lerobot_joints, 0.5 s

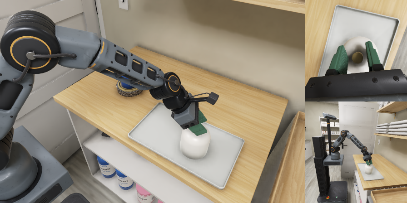R joints 31 32 97 -52 23 -108, 533 -353 128, 32 -56 -77, -87 -50 0, 39. Torso joints 526. Camera 80 -529 648, 57 47 -67, 64 -77 0
{"j1.pos": 31.1, "j2.pos": 32.3, "j3.pos": 96.6, "j4.pos": -51.6, "j5.pos": 23.5, "j6.pos": -108.0, "grip.pos": 41, "t1.pos": 525.7}

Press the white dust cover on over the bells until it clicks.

{"j1.pos": 31.1, "j2.pos": 32.3, "j3.pos": 96.6, "j4.pos": -51.6, "j5.pos": 23.5, "j6.pos": -108.0, "grip.pos": 0, "t1.pos": 525.7}
